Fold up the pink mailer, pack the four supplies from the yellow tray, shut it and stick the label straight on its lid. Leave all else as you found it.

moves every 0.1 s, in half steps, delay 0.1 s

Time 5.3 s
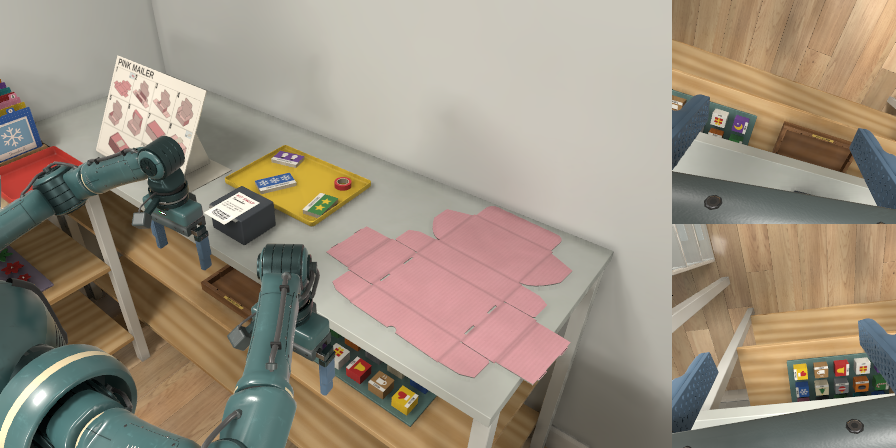C537 R482683398500600500417500556110e474637324 L424681468500600500417500556110e361658493

hold
E510503
E535510
E568520
E596528
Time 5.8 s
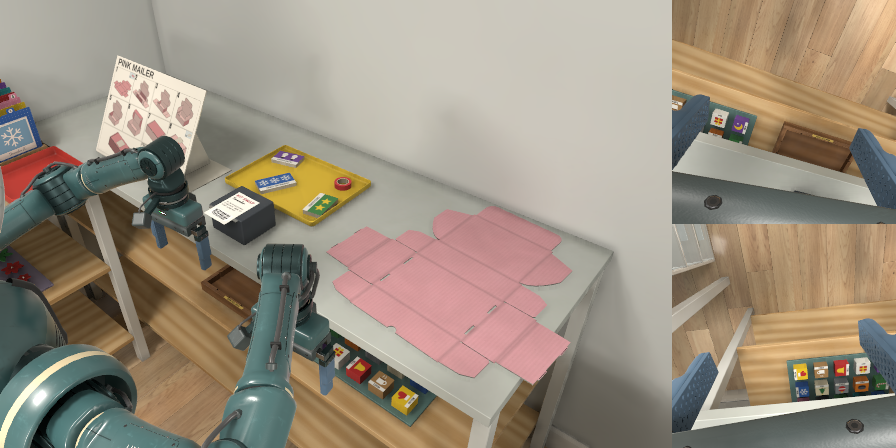C537 R482683398500600500417500556110e474637324 L424681468500600500417500556110e361658493

E609532
E603530
E579523
hold
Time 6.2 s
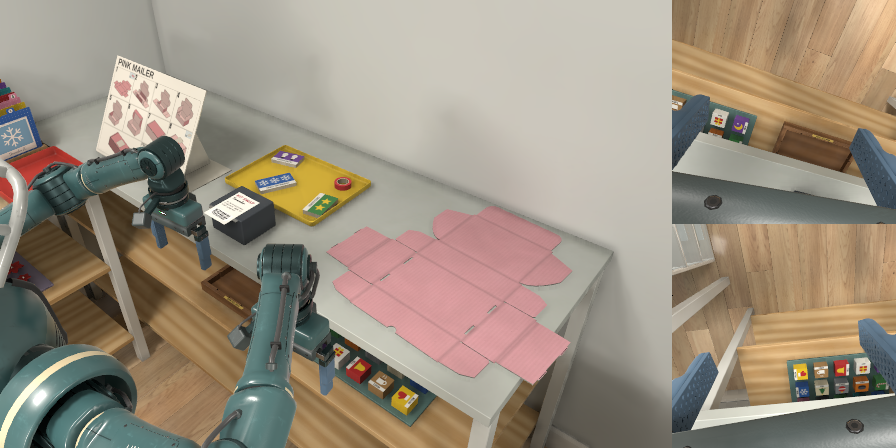C537 R482683398500600500417500556110e474637324 L424681468500600500417500556110e361658493

hold
hold
hold
hold
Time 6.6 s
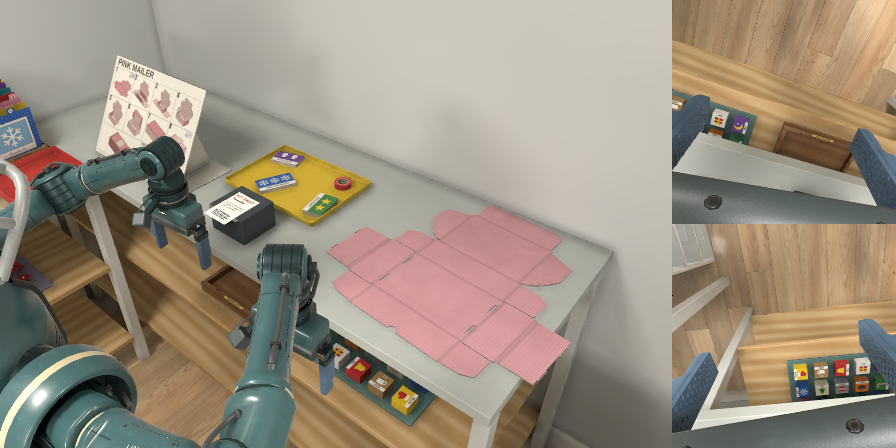C537 R482683398500600500417500556110e474637324 L424681468500600500417500556110e361658493

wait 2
R500498500 L500498500
R500486500e500486500 L500486500e500486500
R500470500e500468500 L500470500e500468500
R500456500e500456500 L500456500e500458500
R500450500e498452501 L500450500e502452499
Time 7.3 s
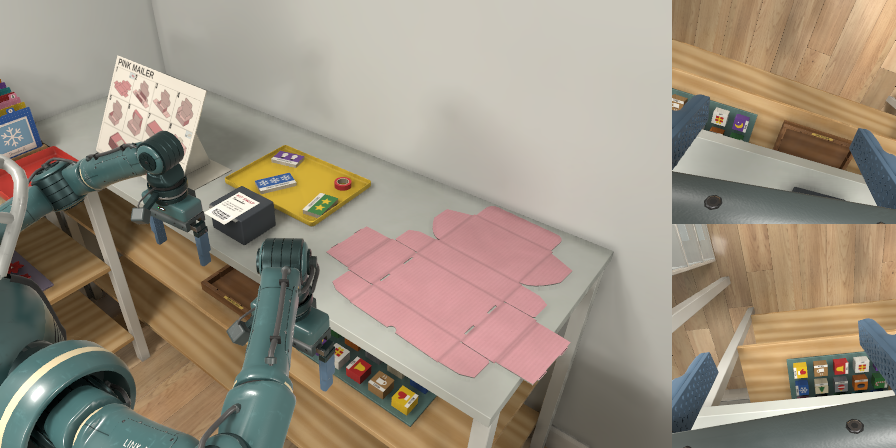C537 R482678398500600500417500556110e474631324 L424676468500600500417500556110e361652493

R500450500e498454501 L500450500e502452499
R500454500e500458500 L500454500e502456499
R500462500e500460500 L500462500e500462500
R500474500e502468499 L500476500e499470503
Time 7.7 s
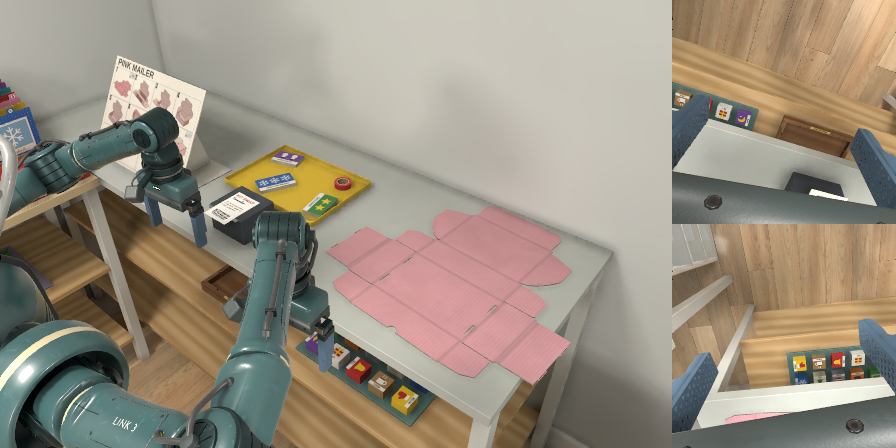C537 R482667398500600500417500556110e474621324 L424665468500600500417500556110e361642493

hold
hold
L500500500
hold
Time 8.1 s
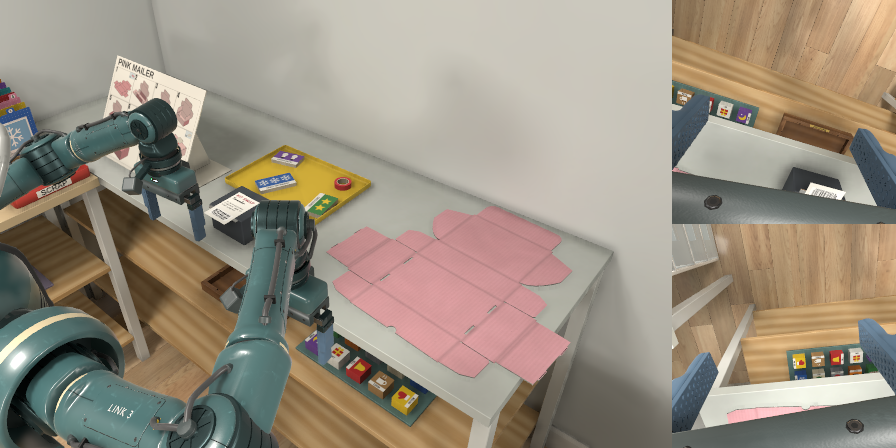C537 R482665398500600500417500556110e474619324 L424663468500600500417500556110e361640493

hold
hold
B502497499
B504493499
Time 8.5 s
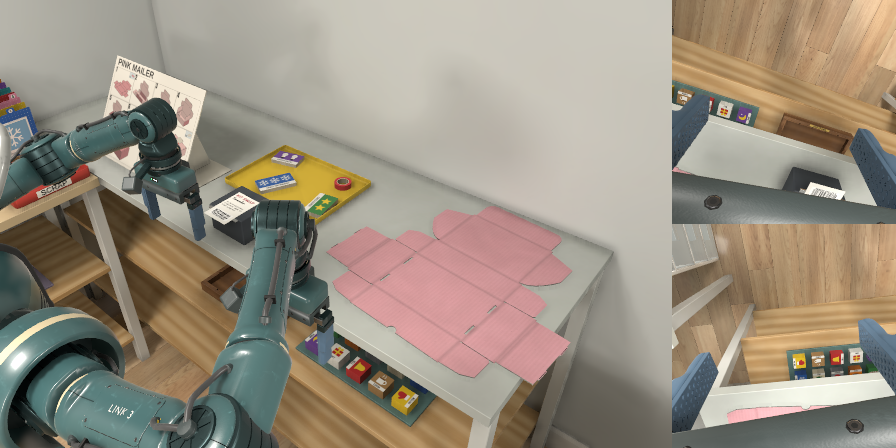C537 R482665397500600500417500556110e474619324 L424663468500600500417500556110e361640493

B506490498
B508486497
B511482496
B513478496
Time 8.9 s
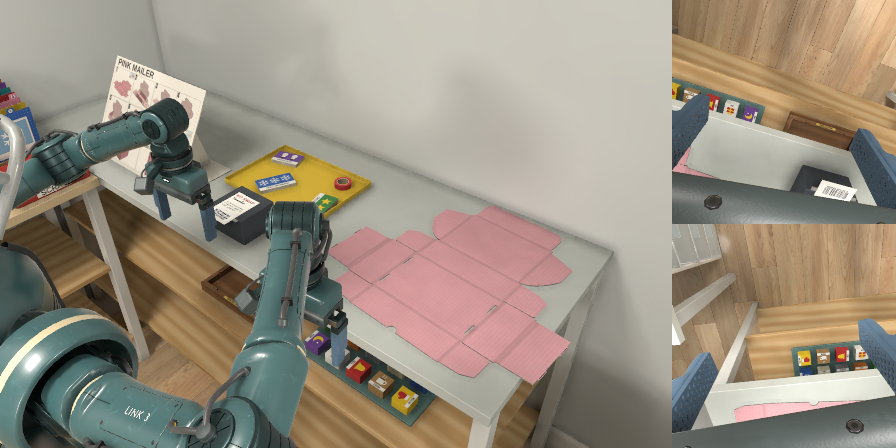C537 R488665396500600500418500557110e478619323 L431663467501600500417500556110e367640493

B515475495
B516473495
B517470494
B519468493
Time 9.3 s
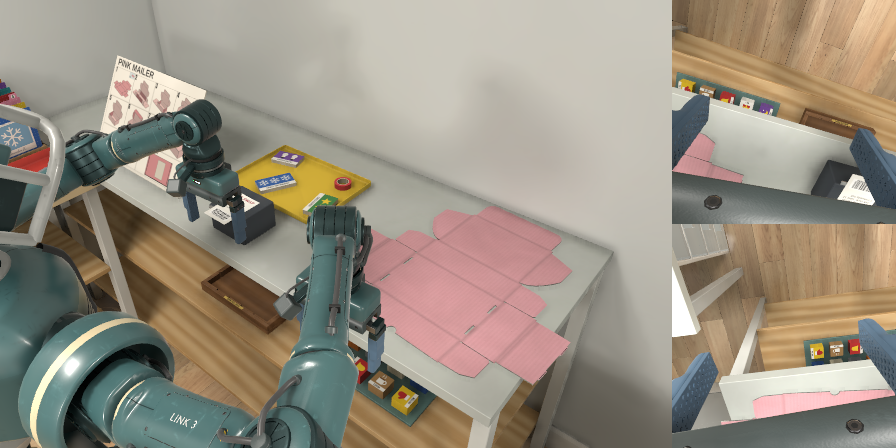C537 R501665393500600500419500558110e490619320 L445663465500600500418500558110e381640492

B520466493
B521464493
B522463493
B522462493
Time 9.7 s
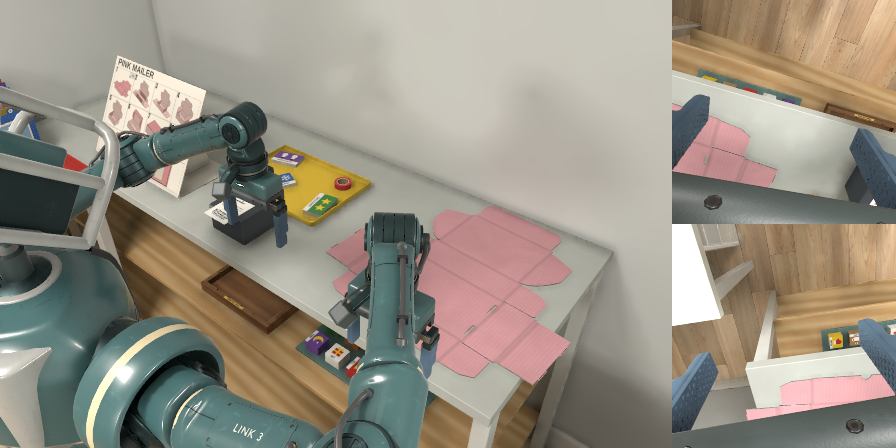C537 R519665389500600500420500560110e506619316 L465663462500600500420500559110e400640490

B522462492
B522463492
B522463493
B521464493
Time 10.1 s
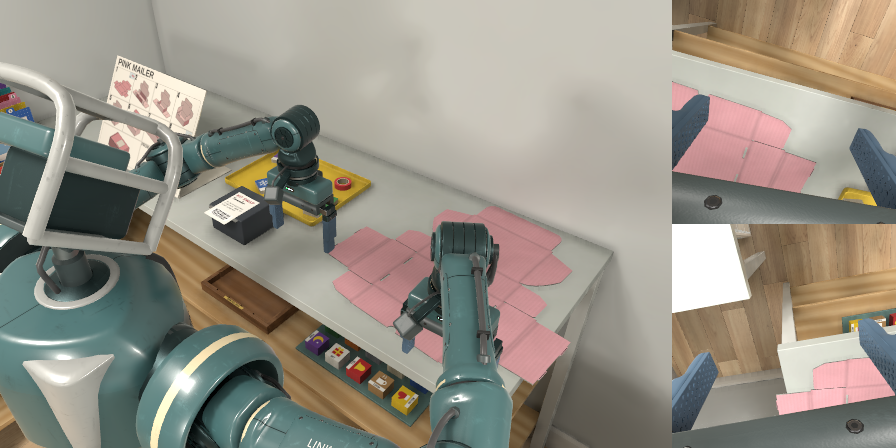C537 R539665384500600500421500562110e524619311 L486663458500600500421500561110e422640488

B520466493
B519468493
B518470494
B517472495
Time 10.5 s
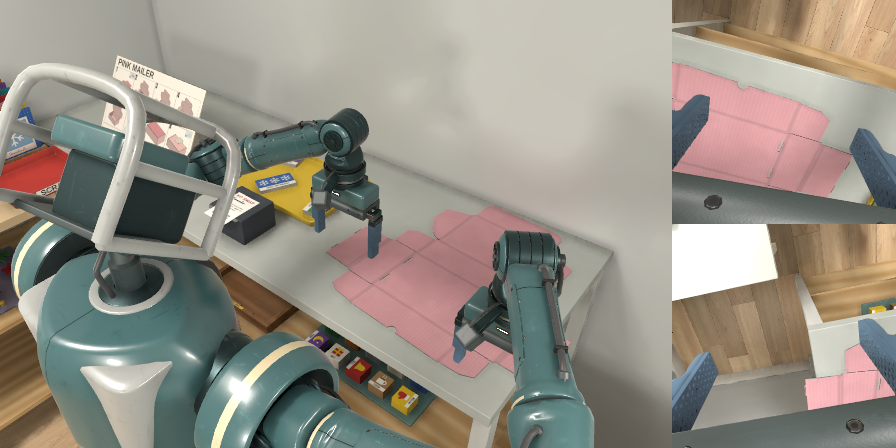C537 R556665379500600500423500563110e540619307 L505663454500600500422500563110e442640485

B515475495
B513478495
B511481496
B508485497
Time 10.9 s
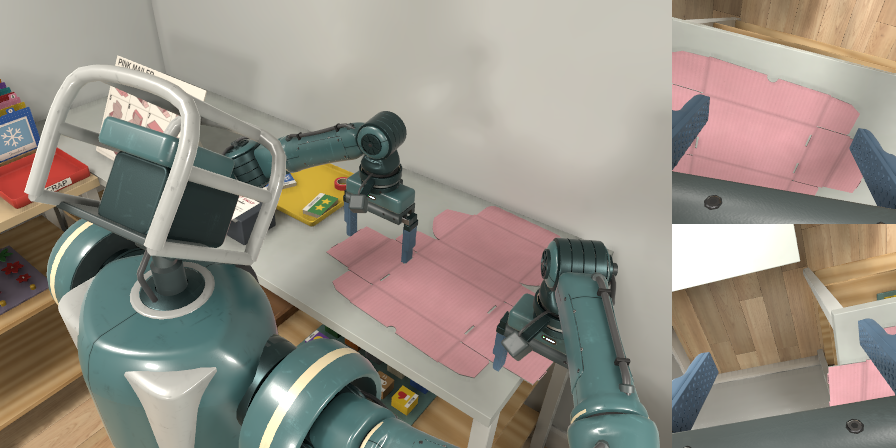C537 R569665375500600500424500565110e552619303 L519663451500600500423500564110e457640483

B506489498
B504493499
hold
hold
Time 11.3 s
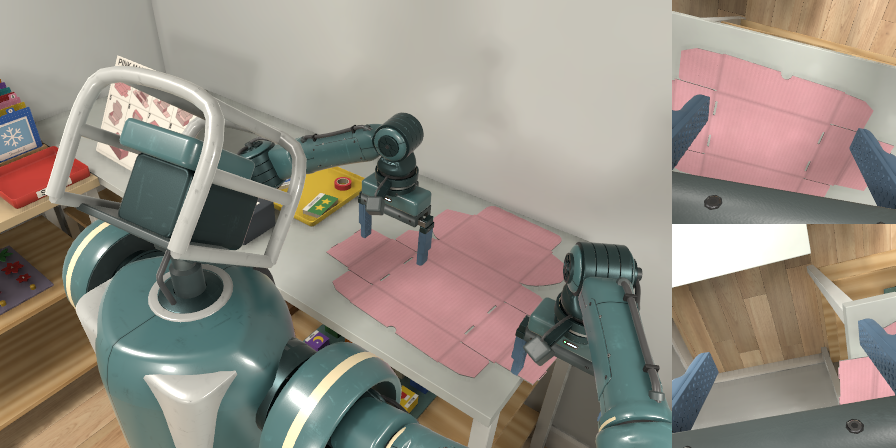C537 R574665374500600500424500565110e557619301 L524663450500600500424500565110e464640482

hold
hold
hold
hold
L504502502501498497500
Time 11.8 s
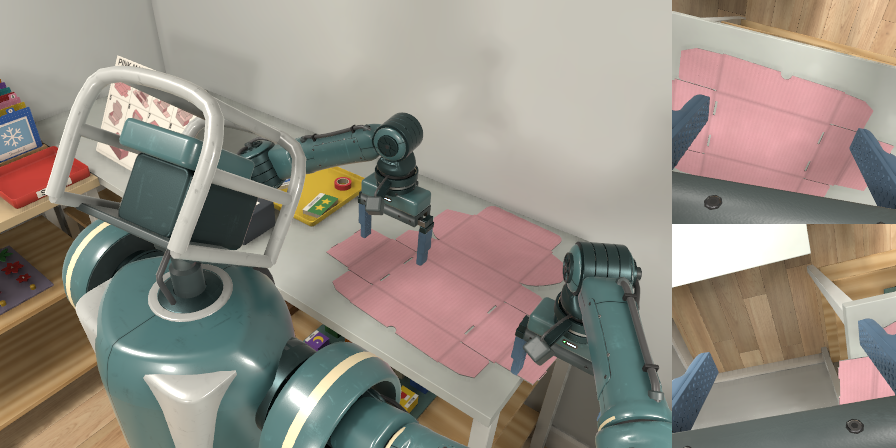C537 R573665374500600500424500565110e557619301 L524663450500600500424500565110e464640482

L512504504501498494500
L522508510502496492500
L533510515502492487500
L540512520503490482500
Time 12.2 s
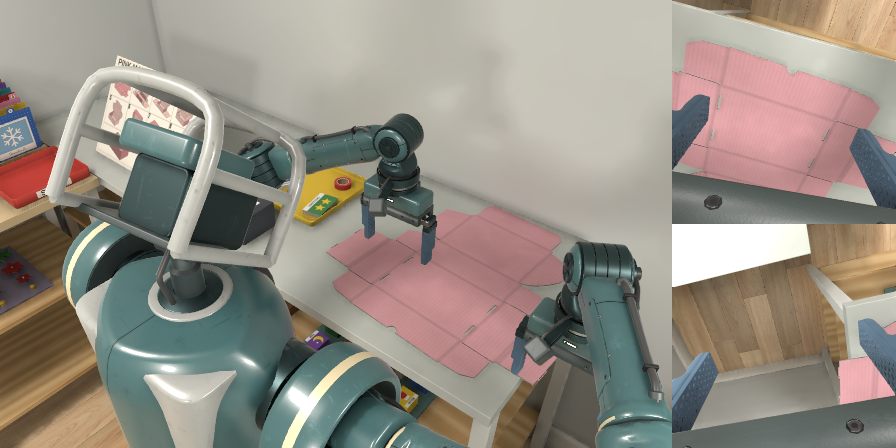C537 R573665374500600500424500565110e557619301 L526664451504600501422502563110e464641482

L550514528504490476500
L557516535505488474500
L565516544507488470500
L572514552511488465500
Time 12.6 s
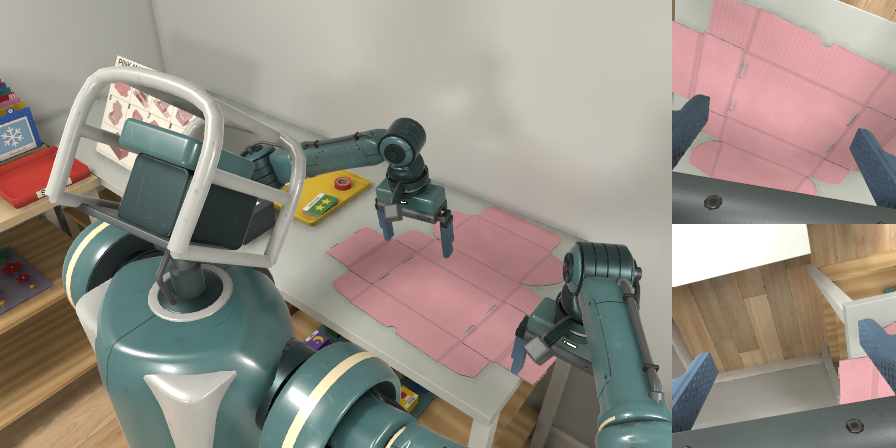C537 R573665374500600500424500565110e557619301 L537667457520598505419514557110e463643482

L576510561516488462500
L578504569519488458500
L578498576522492456500
L574492581526494455500
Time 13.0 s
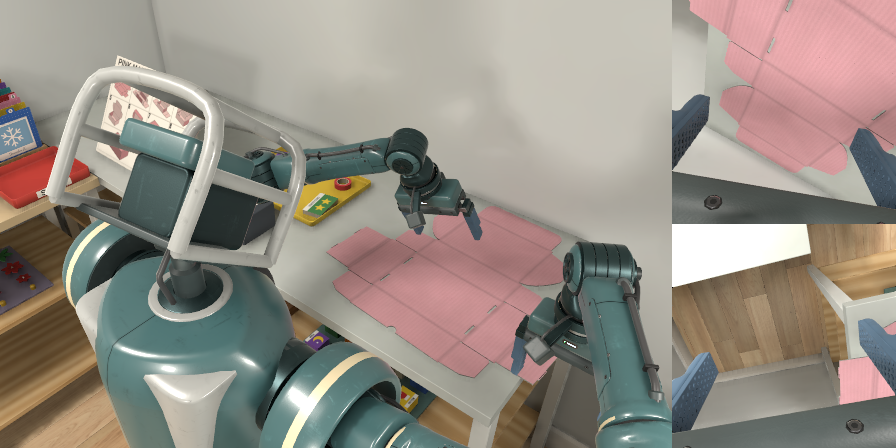C537 R573665374500600500424500565110e557619301 L554669470546587518420531552110e462647483

L571486583532498457500
L567480581538502455500
L559474576544506456500
L551470567547512459500
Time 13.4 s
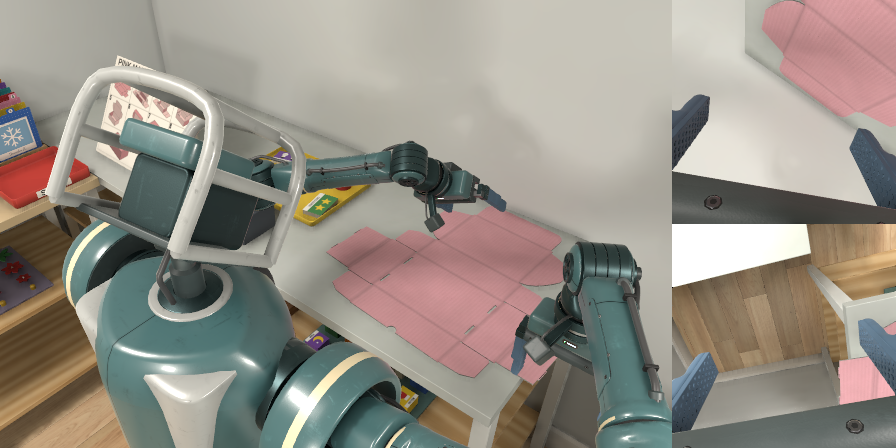C537 R573665374500600500424500565110e557619301 L569666488570561537432542560110e460652485

L544470552552518463500
L537474536555522468500
L530476514561528474500
L526484493566534480500
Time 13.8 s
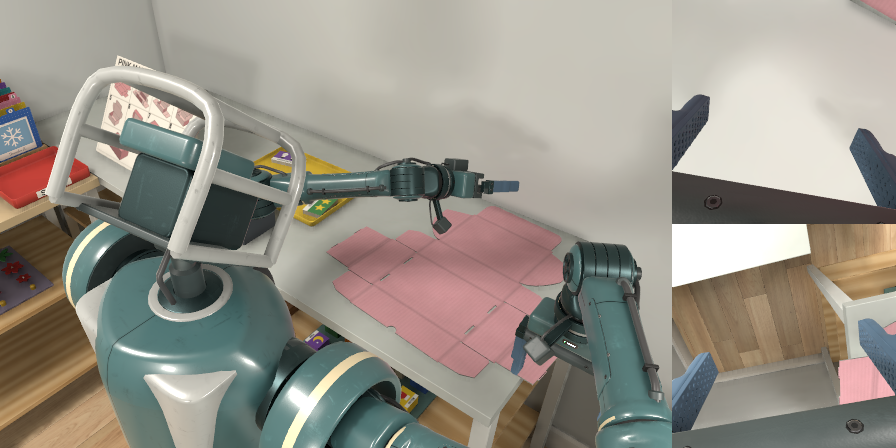C537 R573665374500600500424500565110e557619301 L579660500587524543451531582110e458658486

L521492473570538487500
L515502456573542492500
L510512440575544500500
L503522432579546505500
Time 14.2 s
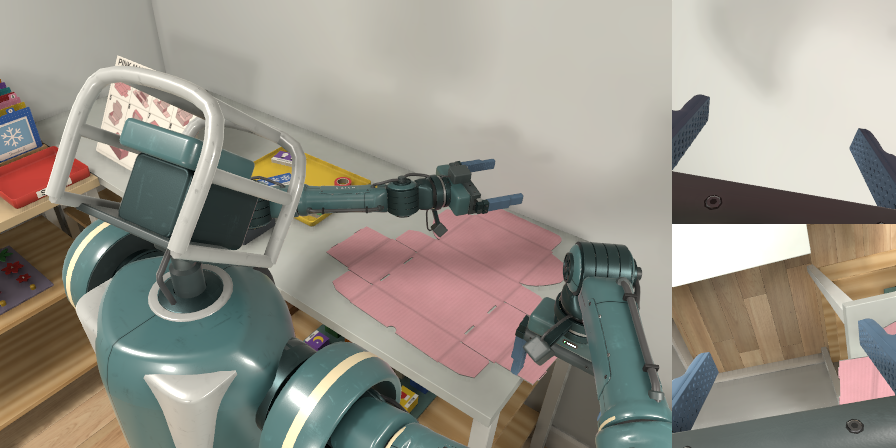C537 R573665374500600500424500565110e557619301 L584659493599496516484478596110e455665486

L497534431581546509500
L491548437582544515500e499492503
L485558446583544519500
L476574458588544523500e499486503
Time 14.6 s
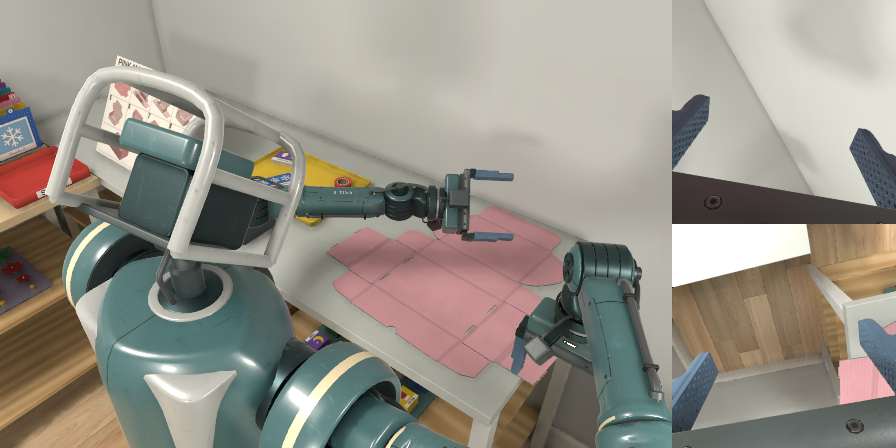C537 R573665374500600500424500565110e557619301 L583667479598506482517427566110e454663487

L469578477584540525500e502484503
L466578498578536527500e501484502
L461576517575532529500e501484502
L455574533572528533500e501486502
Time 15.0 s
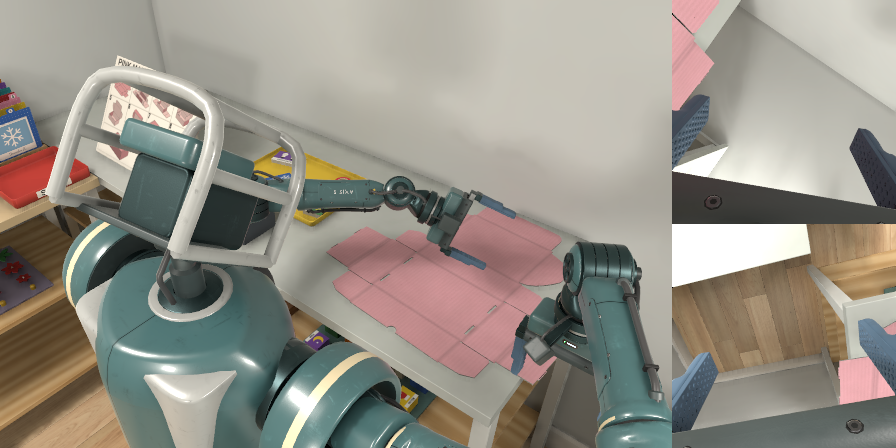C537 R573665374500600500424500565110e557619301 L576684476585542469545411502110e455660487

L451568550566524534500e501484502
L450558559562520535500e503484501
L449548565557516535500e503484501
L449536569552514534500e503484501
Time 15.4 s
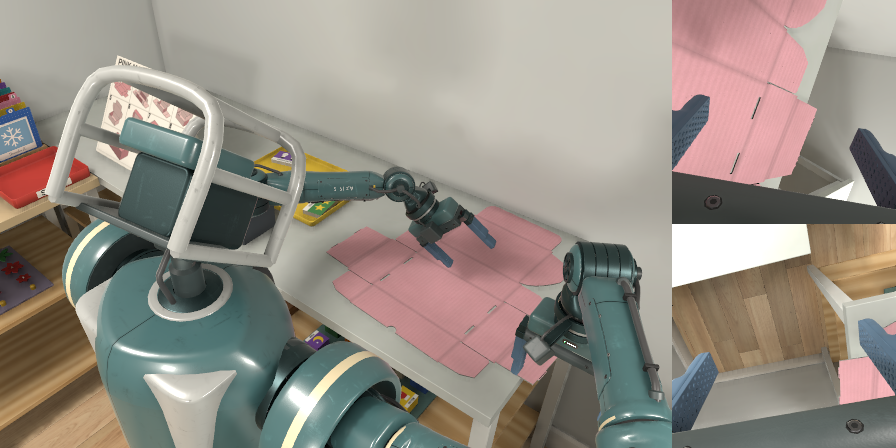C537 R573665374500600500424500565110e557619301 L567697486568571482560432458110e455658488

L450526571546510533500e504488500
L452518567540506530500e500490500
L458508561535504526500e500492500
L461504555531504523500e503490501
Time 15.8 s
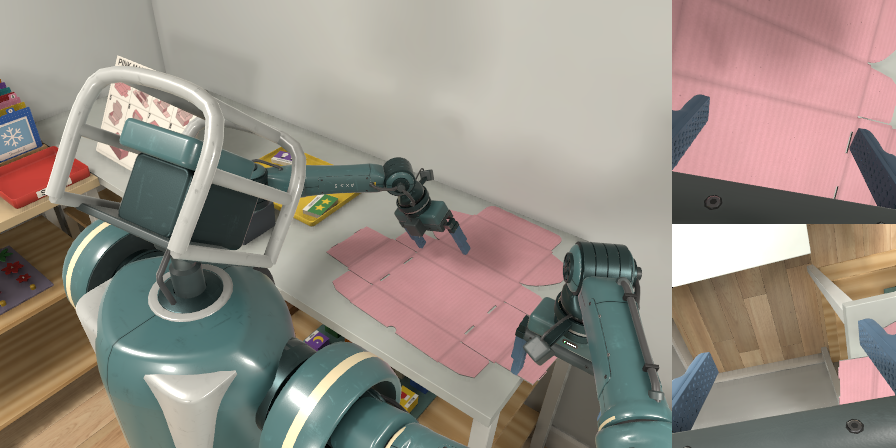C537 R573665374500600500424500565110e557619301 L555703501547588506568468434110e455655488

L466500547527502521500e500492500
L472496539521500518500e499494498
L479496527515500512500e500496500
L486498518510500508500e503494501
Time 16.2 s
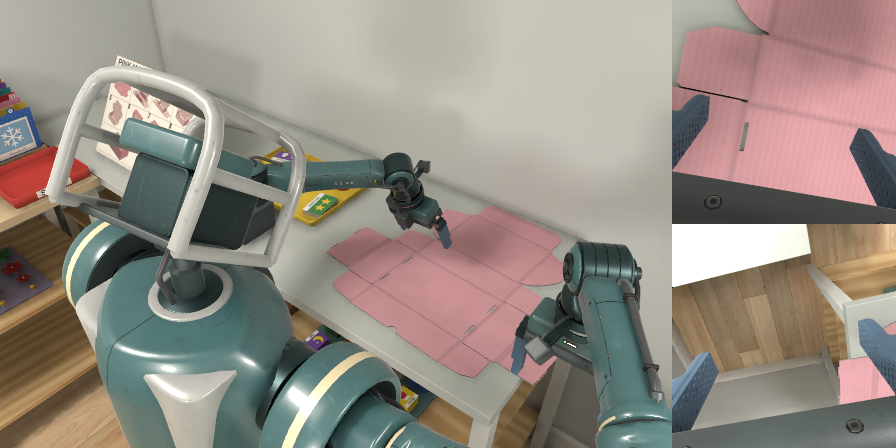C537 R573665374500600500424500565110e557619301 L547703512532591525570495429110e455653488

L491500512506500506500e502498499
hold
hold
hold
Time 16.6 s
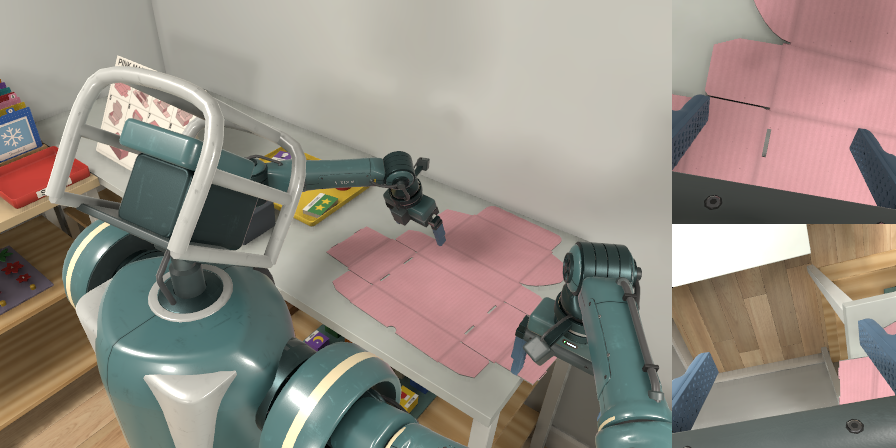C537 R573665374500600500424500565110e557619301 L545703515529591529570500429110e455653488

hold
R505502504502498499500
R508504509505496497500
R514508515511494495500e501512494
R521510522516492492500e503518493
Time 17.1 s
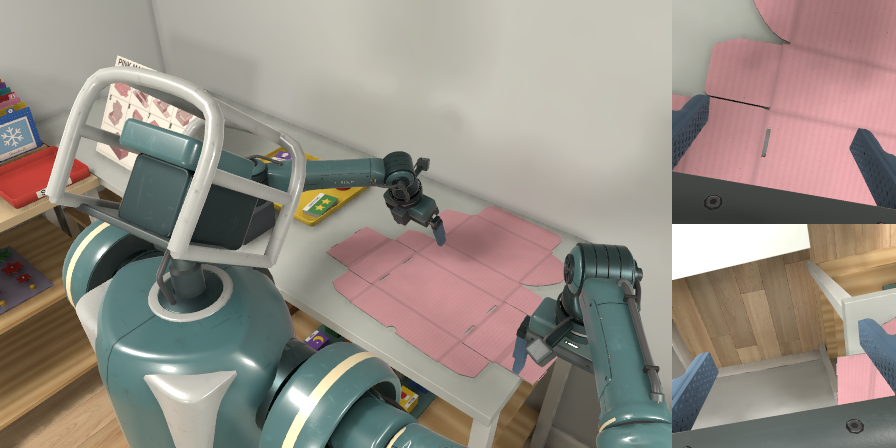C537 R575666375502600503423500563110e558620301 L545703515529591529570500429110e455653488

R527510528518488491500e504520491
R530512533520486487500e505524492 L500500500
R535512542524482482500e507528496
R540510548528478480500e507534493
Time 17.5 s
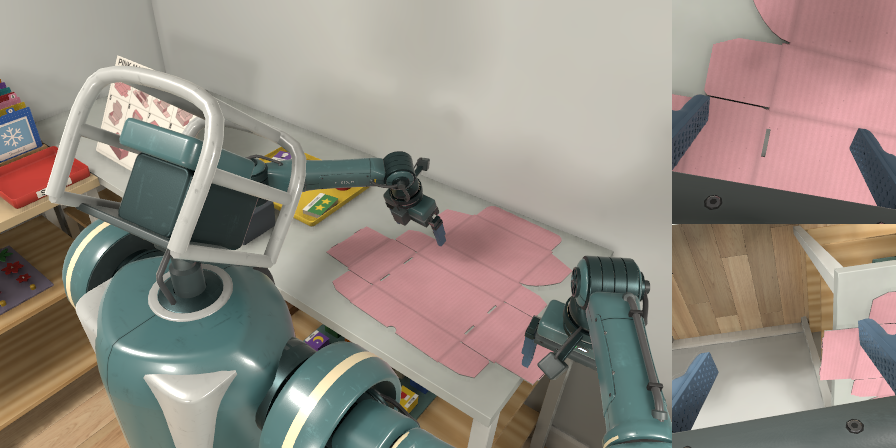C537 R581668382509598518417497555110e559624300 L545703515529591529570500429110e455653488

R543506554530476477500e507538493
R544502560532474473500e508542495
R543496565534472467500e511548498
R543490572535468462500e512546504
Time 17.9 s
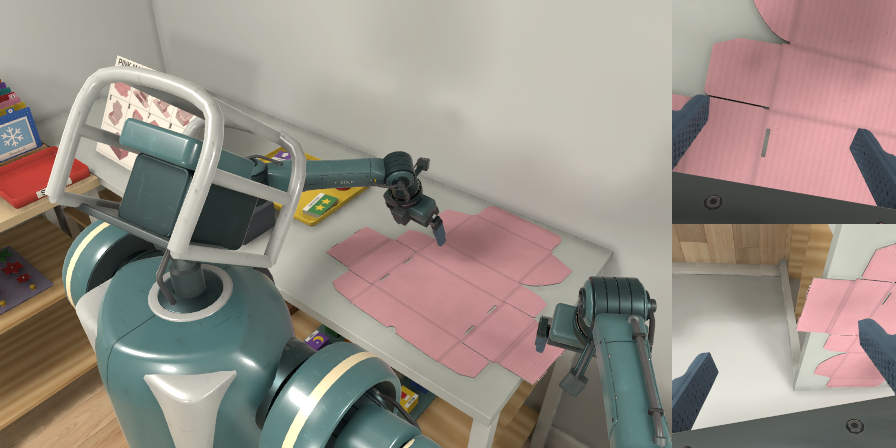C537 R590669394520588543407503538110e560632299 L545703515529591529570500429110e455653488

R537482578536464456500e512550504
R528474584538462451500
R519466587539462445500
R508460589537462442500e518552522
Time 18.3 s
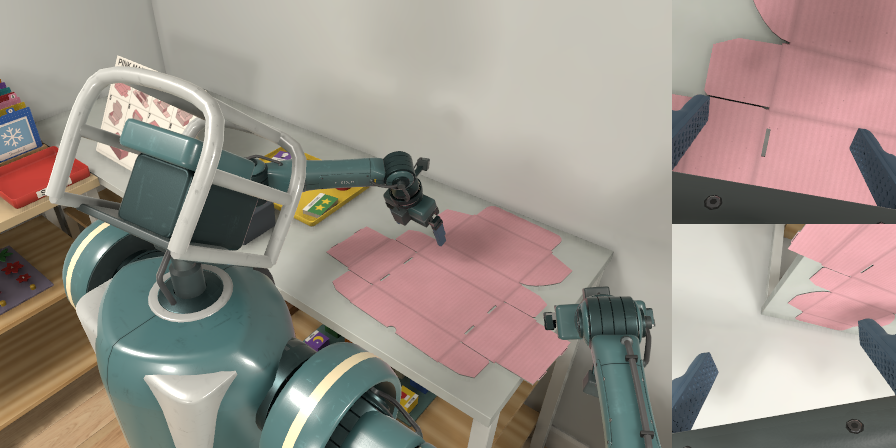C537 R598665412531563571405529515110e563643300 L545703515529591529570500429110e455653488

R496458588537462439500e518554529
R485462585539462441500e516548530
R472476581538464443500e516546533
R463486577536468445500e516546542
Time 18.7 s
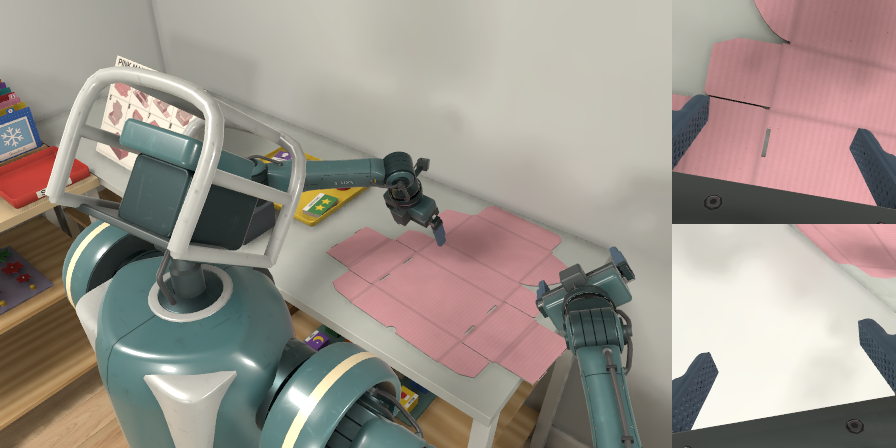C537 R595656433525521595428569504110e568658308 L545703515529591529570500429110e455653488

R452494575535468443500e517544546
R442490574537468439500e518542555
R435480569536470437500e519536564
R429478563531472436500e518526567
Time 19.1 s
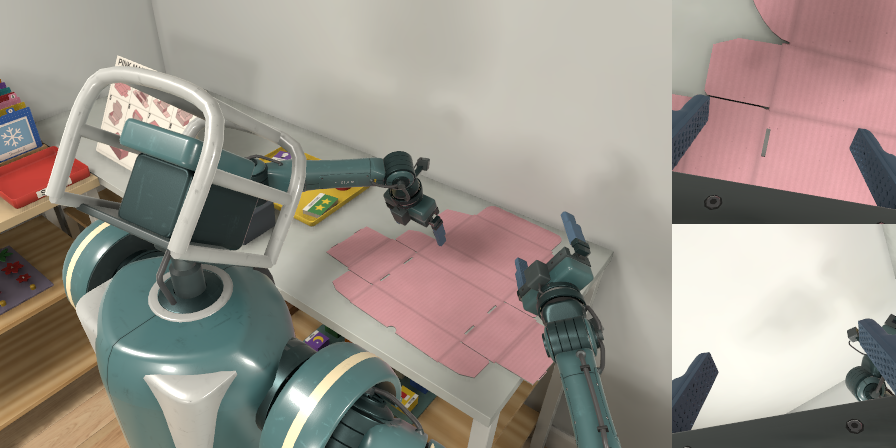C537 R583653449503487599465593513110e572667320 L545703515529591529570500429110e455653488

R422482556525472438500e517516565
R416488550523472439500
R407500548519468439500
R402516542515466437500e512494565
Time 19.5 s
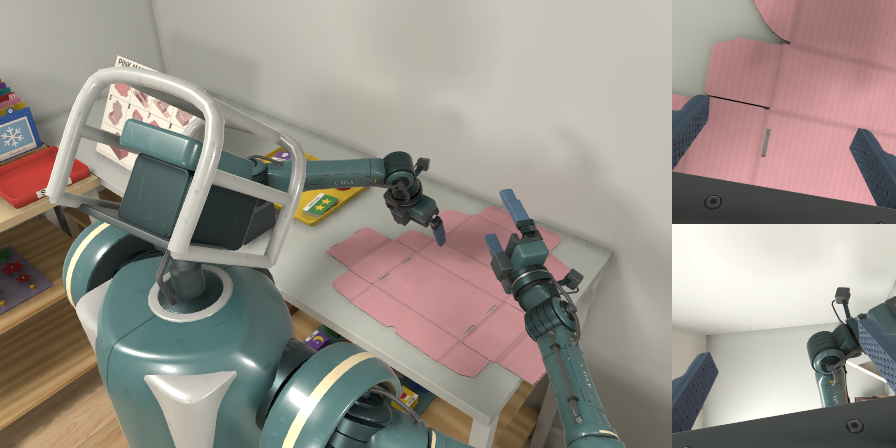C537 R565651461472476593507596527110e576669335 L545703515529591529570500429110e455653488

R397530536511464434500e509492567
R400546529507462435500e508486566
R408560522502460435500e507478564
R418572516498460433500e504476563
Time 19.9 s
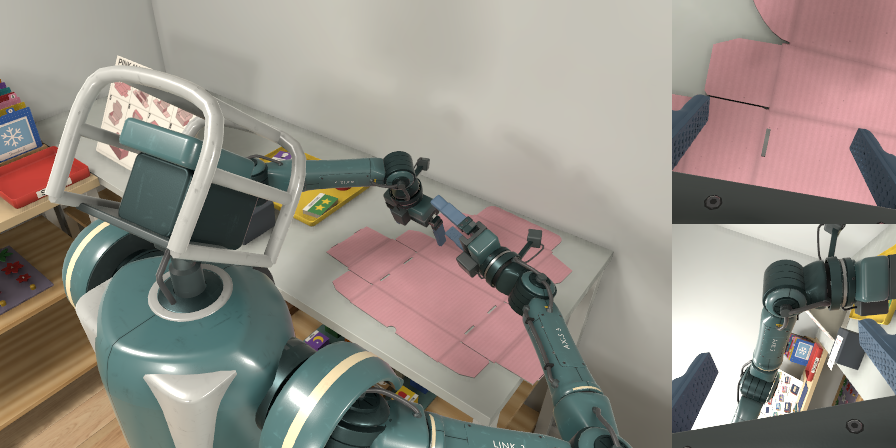C537 R543661468438494578543581540110e577666350 L545703515529591529570500429110e455653488

R434578511495462432500
R451584505492464434500
R469586500490466435500
R488586496489468436500
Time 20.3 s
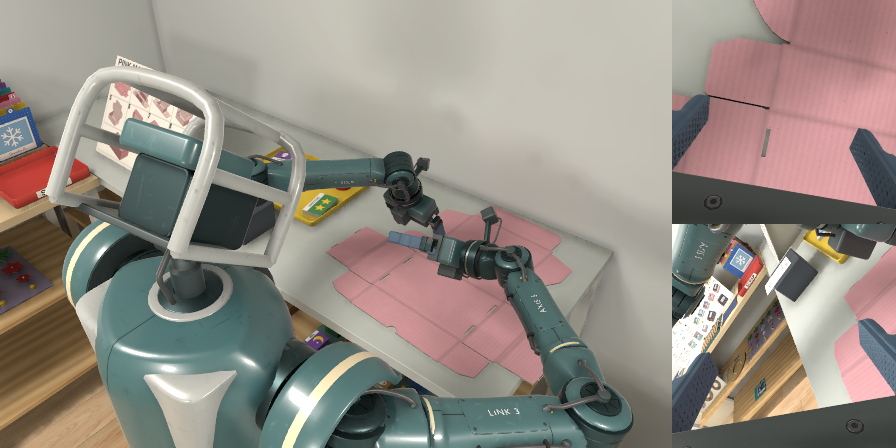C537 R531679469425533558565555552110e577659363 L545703515529591529570500429110e455653488

R505580492486470440500e492472545
R521570492486474443500
R534562493486478443500
R542552492485482446500
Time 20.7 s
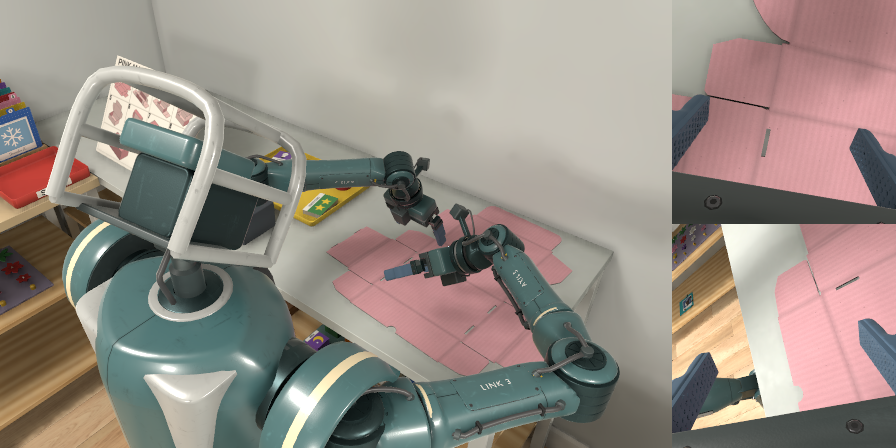C537 R534693468436565541572533561110e576654370 L545703515529591529570500429110e455653488

R547540492487484452500
R550530493487486456500
R551522494489490460500e490476522
R546514495489492464500e492484517
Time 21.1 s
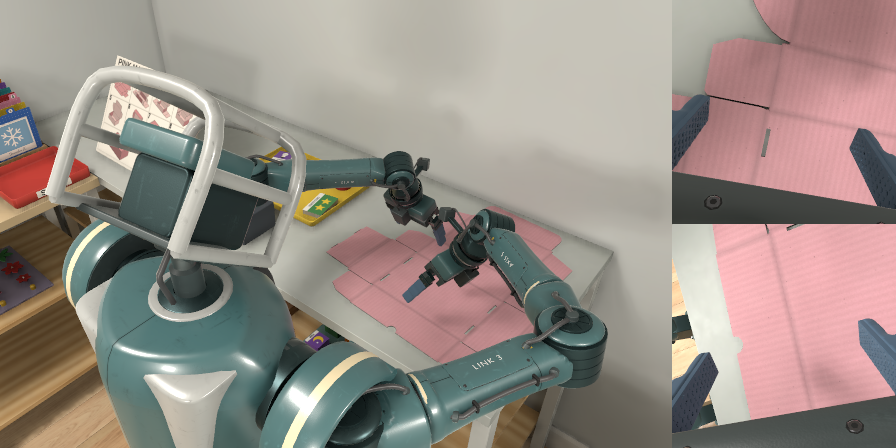C537 R546702466463589526573511568110e573645378 L545703515529591529570500429110e455653488

R540508496491494470500
R534504498492496476500
R524504497494496483500
R516500499498498489500
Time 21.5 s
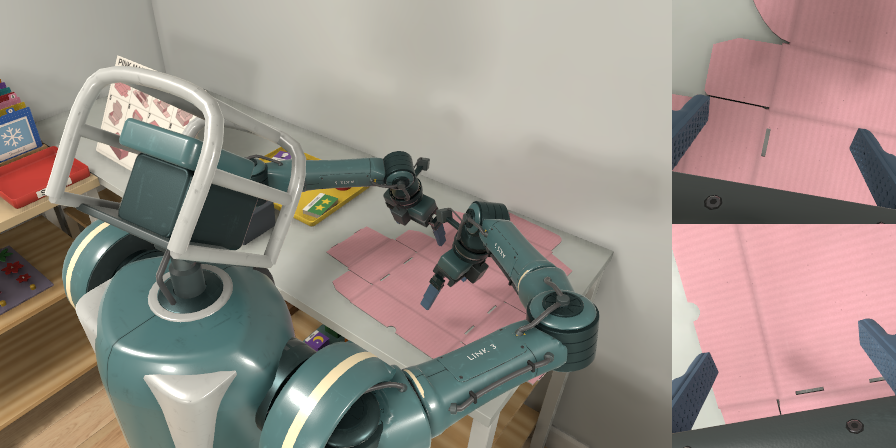C537 R553704466480596519571501570110e572642381 L545703515529591529570500429110e455653488

R509500499500500496500
R502500499499500498500
R500500500
hold
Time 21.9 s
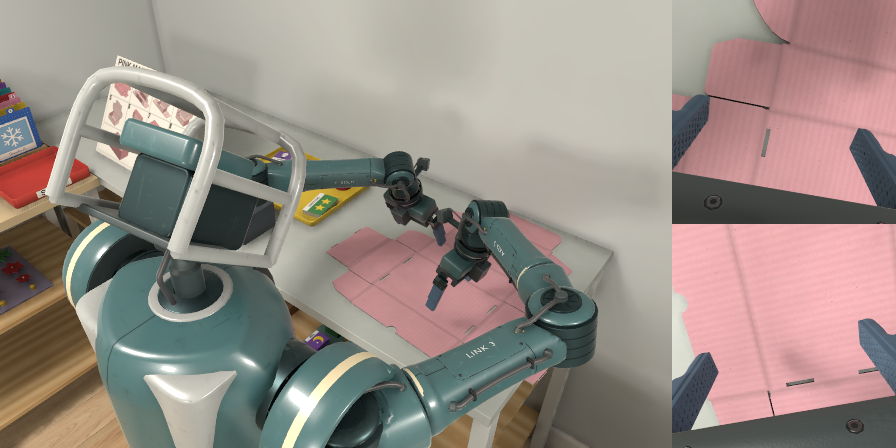C537 R555703466482597518571500570110e572641382 L545703515529591529570500429110e455653488

hold
R500500500500500500460 L500500500500500500460
L500500500500500500460
L500500500500500500460
L500500500500500500460
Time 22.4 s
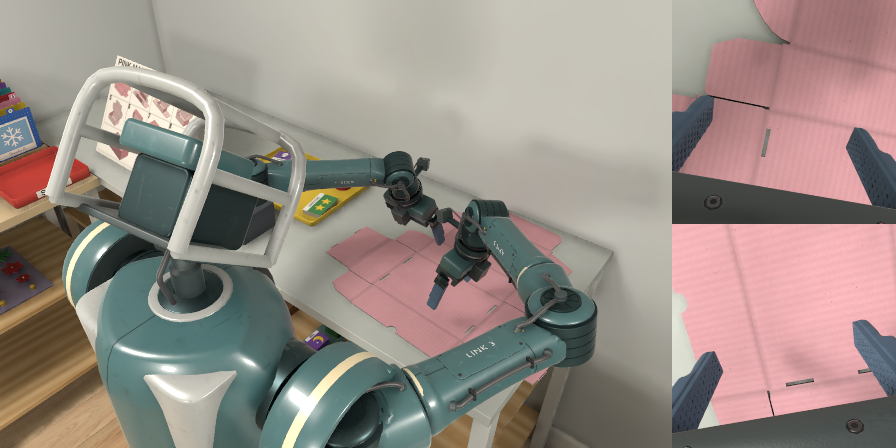C537 R555703466482597518571500570098e572641382 L545703515529591529570500429099e455653488

L500500500500500500466
hold
hold
hold
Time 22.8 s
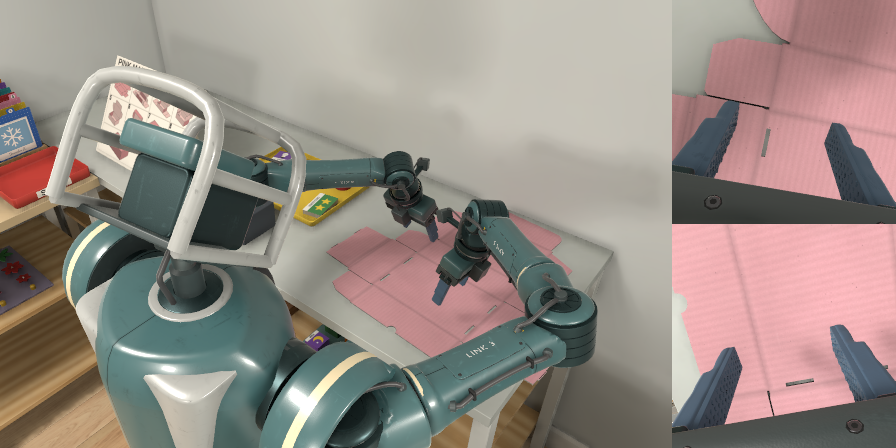C537 R555703466482597518571500570070e572641382 L545703515529591529570500429063e455653488

hold
hold
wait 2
R499526498 L497526499
R499552498 L494550499
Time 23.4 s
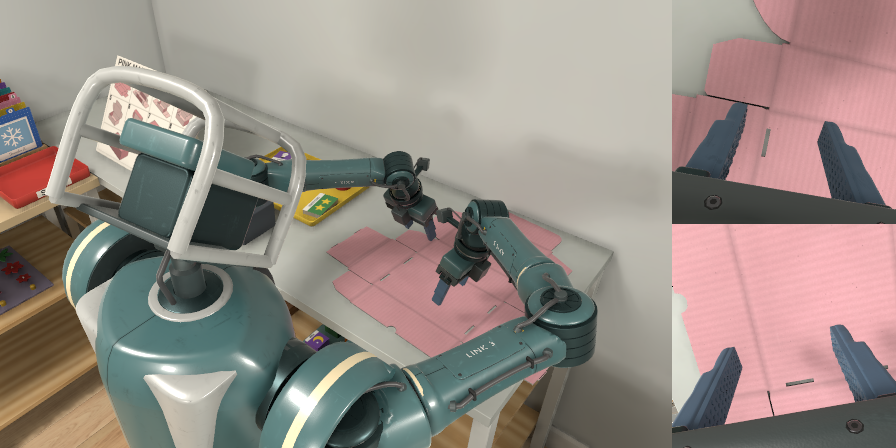C537 R555705465482597518571500570070e572642382 L545705514529591529570500429056e455654488

R499560498 L494562499
R499554498 L496556500
R499542498 L496542500
R500528500 L497528499
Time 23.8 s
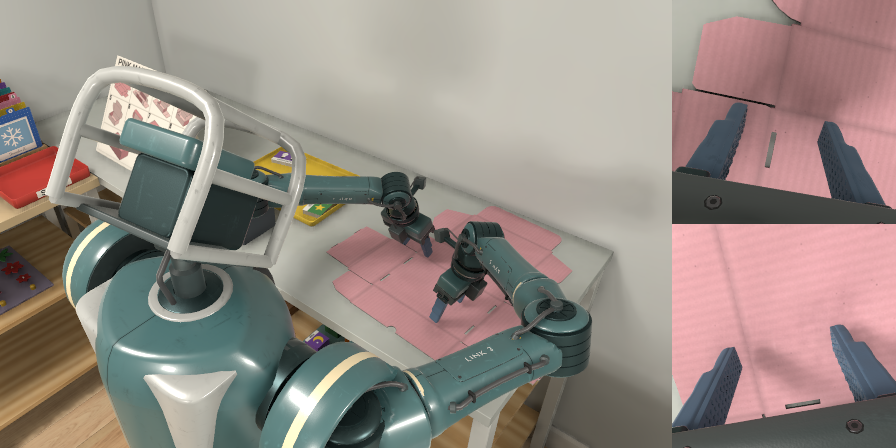C537 R554717465482597518571500570070e571648383 L544717515529591529570500429056e454659488

R500520500 L500522500
R500518500 L500518500
R500514500 L502512499
hold
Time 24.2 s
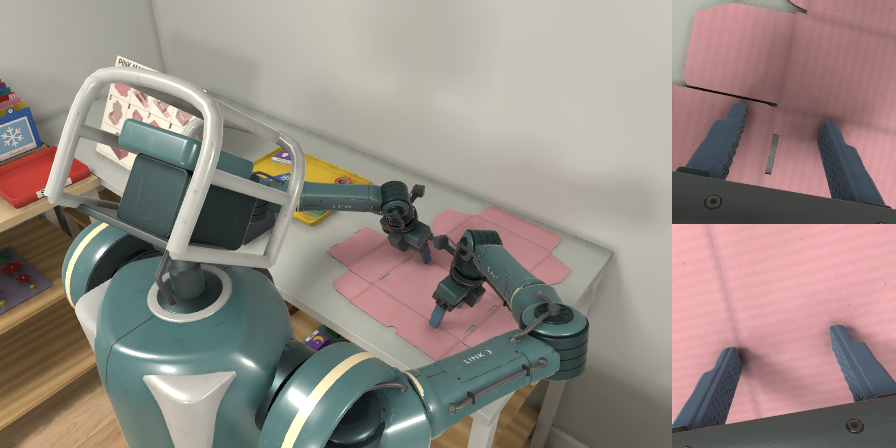C537 R554719465482597519571499570069e571650383 L544720514529591529570500429056e455661487

hold
R487512480498498501500 L483506480493498507500
R475512459498496501500 L467508459484496512500
R466512446498496501500 L461508449482496516500
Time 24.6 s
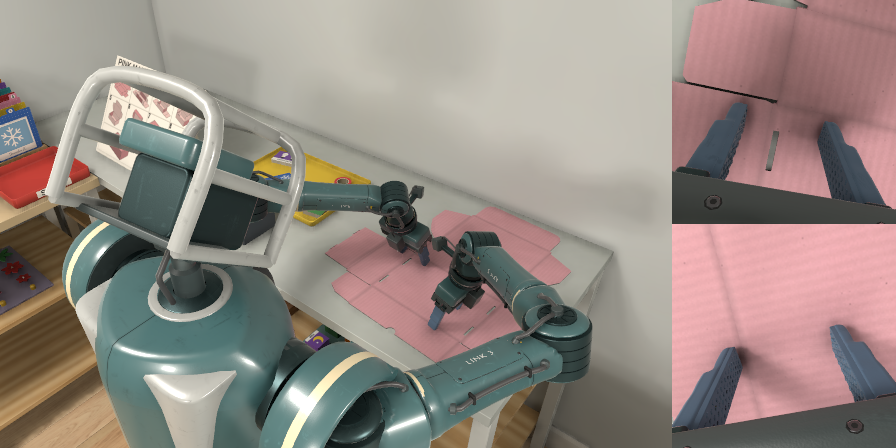C537 R553719463482597519571499571070e572649382 L542720512526593526571500429056e454661488

R467512447498494501500 L458510448482494516500
R468510449498494501500 L458510448482494516500
R467510447498494501500 L458510448482494516500
R467510447498494501500 L458510448482494516500
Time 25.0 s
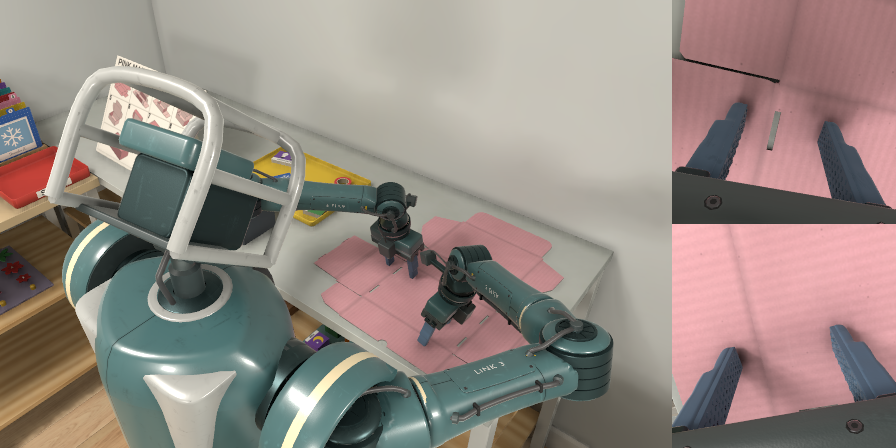C537 R546720453481596519568499573069e575648374 L533721501515598516573500432056e451661489

R466510446e511492472 L457510446480494517500
R467508447497496499500 L459512445480494517500
R469508451497494499500 L462510451481494514500
R480508468 L474510469
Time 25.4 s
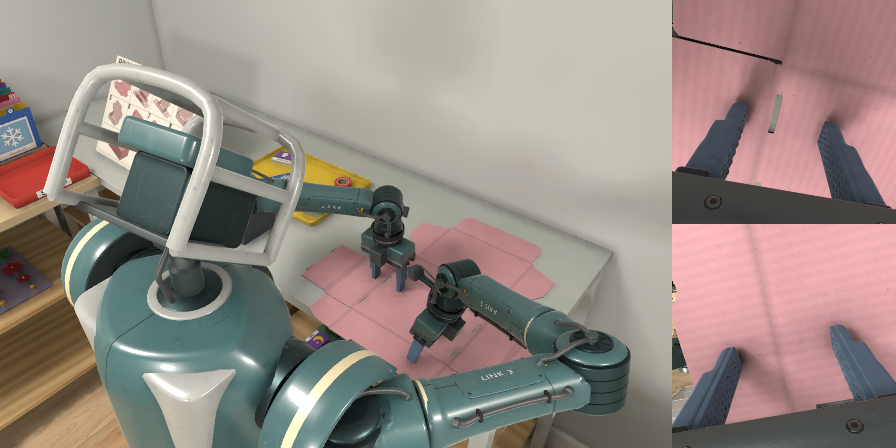C537 R539720442481597518565499576069e577646367 L525721490503600504576500435056e449661490

R492508486498498501500 L490510487495498503500
L497510495497500502500
L498508497
hold
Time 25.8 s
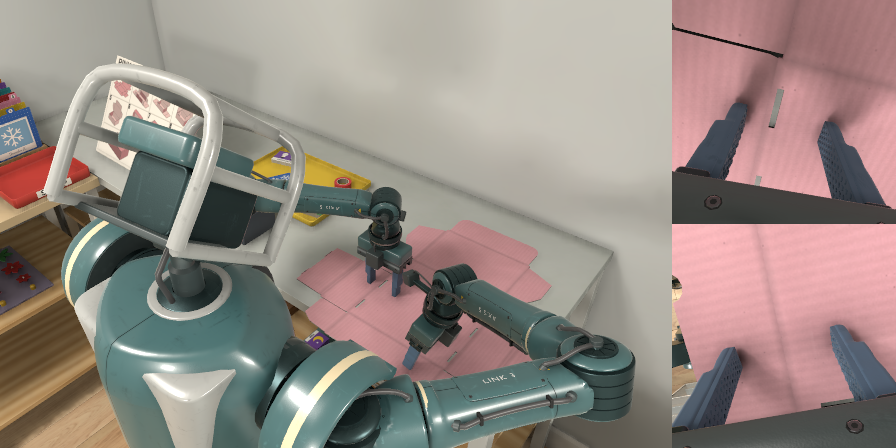C537 R538720440481597517565499576070e578646365 L523721488500600501577500436056e448661490

hold
R495508492 L494508494 B502500500
R492508486 L491508489 B505500500
R490508485 L490508487 B508500500
R493508488 L491508489 B507500500
